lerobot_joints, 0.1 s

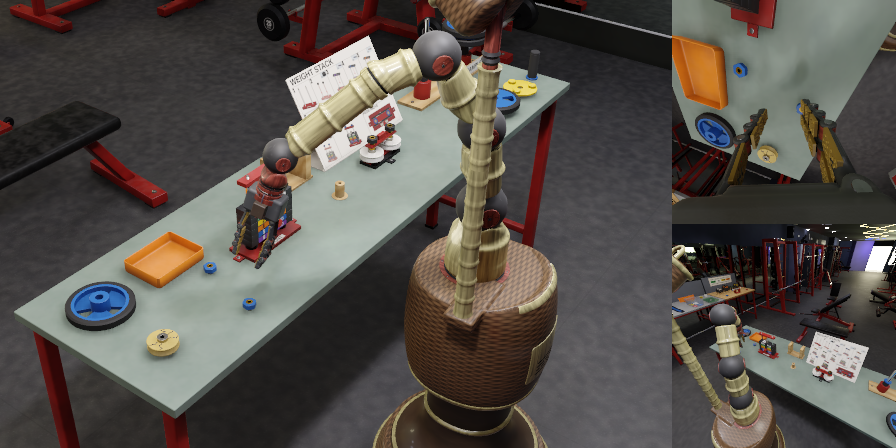R joints -44 6 17 105 -2 35 -57, 455 401 135, 22 19 -96, -95 -19 -26, 55. Torso joints 96. Base. Camera -687 1802 1463, 44 -69 -57, -84 -54 1
{"j1.pos": -43.8, "j2.pos": 5.6, "j3.pos": 16.6, "j4.pos": 105.2, "j5.pos": -1.7, "j6.pos": 35.1, "j7.pos": -57.4, "grip.pos": 42, "t1.pos": 96.1, "forward.pos": 0.0, "left.pos": 0.0, "turn_left.pos": 0.0}

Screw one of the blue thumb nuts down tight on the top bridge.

{"j1.pos": -46.6, "j2.pos": 14.1, "j3.pos": 16.9, "j4.pos": 98.8, "j5.pos": 0.0, "j6.pos": 41.8, "j7.pos": -58.8, "grip.pos": 42, "t1.pos": 96.4, "forward.pos": 0.0, "left.pos": 0.1, "turn_left.pos": 0.0}
